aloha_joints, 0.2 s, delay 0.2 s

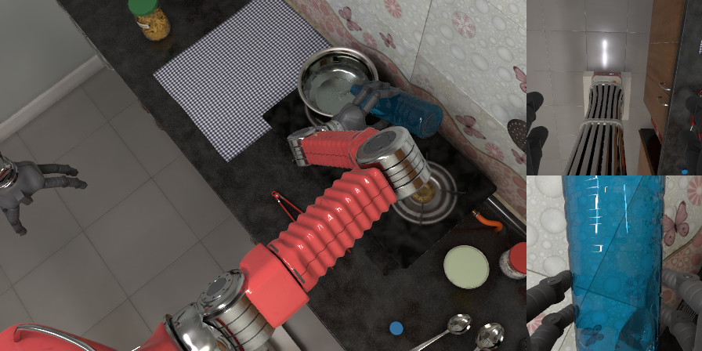R joints 40 88 -90 98 14 -97 -67, 226 -794 313, -15 -97 -19, -46 24 -85, 73, tips 19 -43 146, 18 46 147, -18 45 147, -18 -42 147. L joints 100 6 -87 83 -80 95 -12, 467 -63 507, 0 0 -100, 0 -100 0, 126, tips 18 74 147, 18 -74 147, -18 -74 147, -18 74 147. Torso joints 695. Camera -130 -307 1454, 34 -12 -93, -62 -77 -13
[1.749, 0.106, -1.514, 1.457, -1.403, 1.663, -0.208, 1.00, 0.018, 0.074, 0.147, 0.018, -0.074, 0.147, -0.018, -0.074, 0.147, -0.018, 0.074, 0.147, 0.700, 1.528, -1.569, 1.712, 0.241, -1.699, -1.164, 0.58, 0.019, -0.043, 0.146, 0.018, 0.046, 0.147, -0.018, 0.045, 0.147, -0.018, -0.042, 0.147, 0.695]

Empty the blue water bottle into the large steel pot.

[1.750, 0.106, -1.514, 1.458, -1.403, 1.663, -0.207, 1.00, 0.018, 0.074, 0.147, 0.018, -0.074, 0.147, -0.018, -0.074, 0.147, -0.018, 0.074, 0.147, 0.744, 1.485, -1.533, 1.669, 0.232, -1.795, -1.477, 0.46, 0.019, -0.024, 0.144, 0.018, 0.016, 0.142, -0.018, 0.015, 0.142, -0.018, -0.015, 0.142, 0.695]
